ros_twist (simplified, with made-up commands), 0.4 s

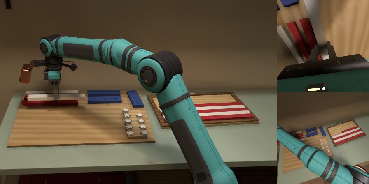R 517 780 81, 1 -3 -100, -95 -30 0, 27. Camera -910 201 823, 89 14 -43, 17 -98 5

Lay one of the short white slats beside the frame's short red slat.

twist: {linear: {x: 0.071, y: -0.214, z: 0.039}, angular: {x: -0.03, y: 0.10, z: 0.03}}
gripper: {position: 0.019}
